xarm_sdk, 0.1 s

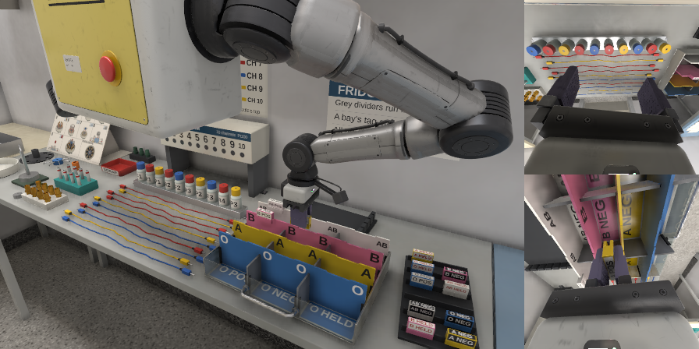R 270 -161 161, 0 0 -100, -99 -13 0, 12. L 393 369 310, 6 -6 -100, -6 -100 5, 94. Base. Camera -354 -528 609, 72 56 -41, 61 -79 -1
right.set_servo_cartesian([270.2, -161.3, 161.1, -179.8, -0.2, -82.7])
right.set_gripper_position(110)
left.set_servo_cartesian([393.2, 368.6, 310.0, 176.9, -3.4, -3.3])
left.set_gripper_position(850)
base.move(0.0, 0.0, 0.0)

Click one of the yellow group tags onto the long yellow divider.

right.set_servo_cartesian([257.3, -106.8, 166.1, -179.8, -0.2, -83.2])
right.set_gripper_position(2)
left.set_servo_cartesian([393.1, 368.8, 310.0, 176.9, -3.4, -3.3])
base.move(0.0, 0.1, 0.0)
